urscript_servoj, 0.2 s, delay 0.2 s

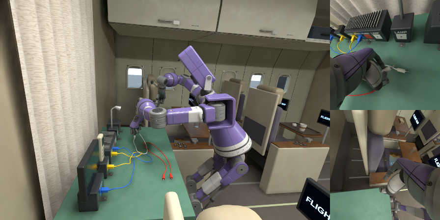R joints 157 66 -116 124 -85 104 -13, 423 -297 193, 28 26 -93, -31 -89 -34, 13, tips 15 27 124, 15 67 125, 6 44 74, -10 40 66. L joints 110 13 -85 84 67 -101 123, 534 -13 54, -19 -28 -94, -55 -76 34, 0, tips 17 -36 105, 19 -56 108, 6 -45 63, -10 -42 56. Torso joints 400. Base. Camera 335 1083 569, 1 -96 -29, -100 -3 6
servoj([2.7453, 1.1467, -2.0235, 2.1572, -1.4837, 1.8224, -0.2248]) # right
rq_move(220) # right
set_thumb([0.015, 0.027, 0.124]) # right
set_index([0.015, 0.067, 0.125]) # right
set_middle([0.006, 0.044, 0.074]) # right
set_ring([-0.010, 0.040, 0.066]) # right
servoj([1.9184, 0.2257, -1.4863, 1.4679, 1.1645, -1.7628, 2.1528]) # left
rq_move(255) # left
set_thumb([0.017, -0.036, 0.105]) # left
set_index([0.019, -0.056, 0.108]) # left
set_middle([0.006, -0.045, 0.063]) # left
set_ring([-0.010, -0.042, 0.056]) # left
set_torso([0.400])
set_base([0.000, 0.000, 0.0000])

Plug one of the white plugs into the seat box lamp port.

servoj([2.7460, 1.1467, -2.0232, 2.1575, -1.4835, 1.8234, -0.2245]) # right
rq_move(221) # right
set_middle([0.006, 0.044, 0.075]) # right
servoj([1.8353, 0.4589, -1.3183, 1.5495, 1.3413, -1.7050, 2.4397]) # left
set_thumb([0.021, -0.060, 0.090]) # left
set_index([0.024, -0.034, 0.090]) # left
set_ring([-0.010, -0.043, 0.055]) # left
set_base([0.000, 0.000, 0.0002])
